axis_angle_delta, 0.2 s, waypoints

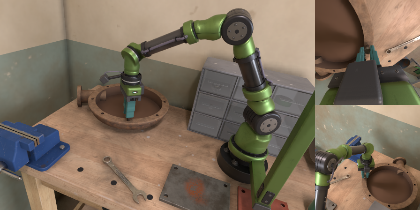R 439 59 124, 0 0 -100, -67 74 0, 18. Camera 176 658 542, 22 -84 -50, -94 -33 13

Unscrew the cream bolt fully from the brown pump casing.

position: 0.0 0.1 0.0; rotation: 0.00 0.00 1.00 55.3; gripper: 0.0
